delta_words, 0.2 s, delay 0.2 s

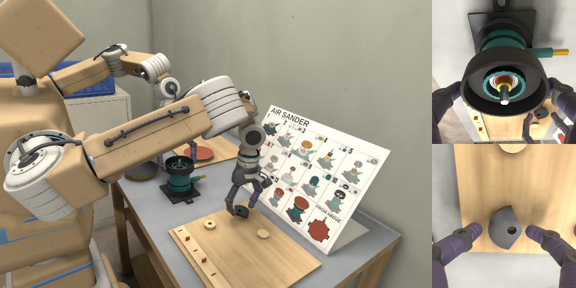R 104 489 646, 0 100 0, -83 0 -56, 49, tips 0 -33 146, 0 32 146. L -96 418 767, 19 94 -28, 83 0 56, 88, tips 0 54 146, 0 -51 147. Base. Camera 524, 2 41 91, 100 -5 0

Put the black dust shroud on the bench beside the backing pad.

R left 6 up 42 away 4 ccw 25 open 28t500487500i500514500 L right 0 close 15t500486500i500524499 B500500500
